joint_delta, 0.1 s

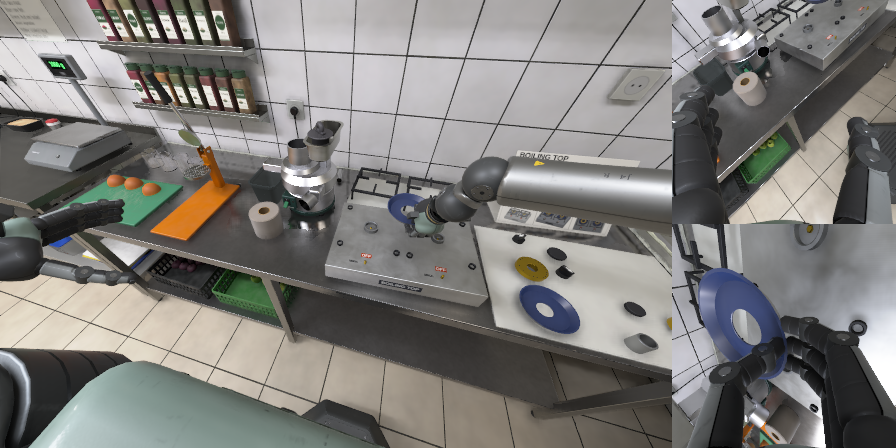R joints 106 29 -112 102 -53 -19 -35, 656 -80 995, 55 16 -82, -79 -22 -57, 0, tips 0 -7 144, 23 5 145, 0 7 146, -23 5 145. L joints 104 143 -75 129 -64 45 134, 280 477 1160, 73 -46 -51, -65 -70 -30, 126, tips 0 76 145, 23 -74 147, 0 -74 147, -23 -74 147. Torso joints 745. Base. Head 16 45. Camera 131 23 1474, 68 19 -71, 27 -96 0

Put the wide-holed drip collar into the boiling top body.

R488470508500509490492500t500527482i500487494m500480490r500485493 B500500500
